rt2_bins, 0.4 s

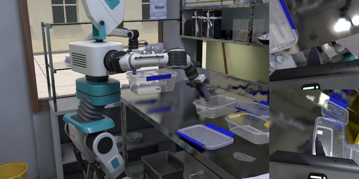R 532 -403 87, 50 -17 -85, -4 -98 18, 12. L 380 90 193, 0 0 -100, -43 -90 0, 0. Camera -808 -1502 592, 58 78 -25, 80 -60 -3

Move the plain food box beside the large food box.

0 153 194 126 128 129 115 254 128 128 128 128 128 128 255
